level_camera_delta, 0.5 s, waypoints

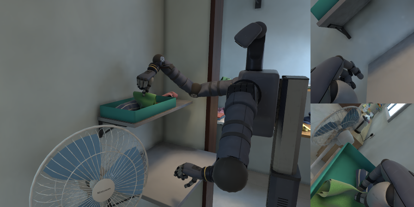R -60 200 1210, -19 98 -6, -54 -15 -83, 0, tips 15 39 125, 17 54 126, 6 45 63, -10 43 56, -22 42 51. L 118 562 950, -49 81 32, 68 59 -44, 33, tips 15 -13 124, 15 -80 125, 6 -44 74, -10 -40 66, -21 -39 59. Base. Camera 1419, 0 21 98, 100 0 0

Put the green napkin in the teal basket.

R476535462514500490501t501515494i502485494m500500500r500499500l500500500 L500500500500500500501t500500500i500501500m500500499r500500500l499500500 B500500500
